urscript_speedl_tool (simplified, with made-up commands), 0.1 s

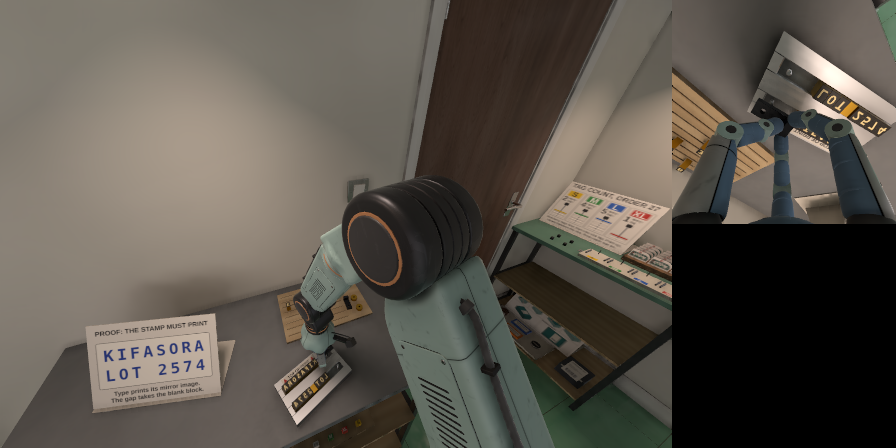R -47 662 363, 0 100 9, -75 6 -66, 12, tips 0 -10 143, 16 5 145, -15 5 145. Base. Camera 726, 0 52 85, 100 0 0

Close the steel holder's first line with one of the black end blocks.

speedl(in_tool([0.003, 0.016, 0.005, -0.03, 0.03, -0.09]), a=5)
rq_move(255)
set_thumb([0.000, 0.000, 0.000])
set_index([0.000, 0.000, 0.000])
set_middle([0.000, 0.000, 0.000])
set_base([0.000, 0.000, 0.00])
